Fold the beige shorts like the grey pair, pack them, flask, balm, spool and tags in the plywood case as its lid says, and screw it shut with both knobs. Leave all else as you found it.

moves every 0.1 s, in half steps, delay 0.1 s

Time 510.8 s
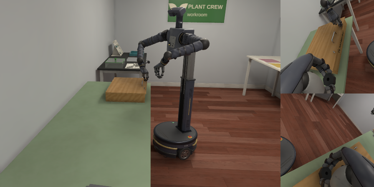C519 R516666847500600500541500409024t514525624i523564626m505565625r490543556l478542551e506583939 L543625728500600500560500420025t515474624i524434625m505434625r490457556l478458551e629553717

R502500499498542501500
R502500499500544500500
R502500499500544500500
R502500499500542500500t506537485i497479492m501484493r499500500
R500498500500534500500
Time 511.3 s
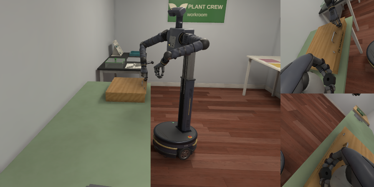C519 R516666847500600500503500400024t514525624i523564626m505565625r490543556l478542551e513589945 L543625728500600500560500420025t515474624i524434625m505434625r490457556l478458551e629553717

R500498500500526500500
R500500500501516502500
hold
hold
R500498500500504500500
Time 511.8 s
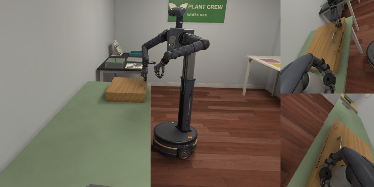C519 R516666847500600500486500401024t513525624i523564626m506566625r490543556l478542551e516592947 L543625728500600500560500420025t515474624i524434625m505434625r490457556l478458551e629553717

R500498500500510500500 Lt500480494m501513495
R500500500500518500500
R500500500500522500500
R500498500500524500500
R500498500500524500500t509537485
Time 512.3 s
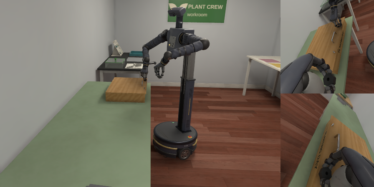C519 R516666847500600500473500404024t513526624i523564626m506566625r490543556l478542551e520596948 L543625728500600500560500420025t515475624i524434625m507434625r490457556l478458551e629553717

R500500500500524500500
R500500500500524500500
R500500500500524500500
R500500500500522500500
R500498500500518500500
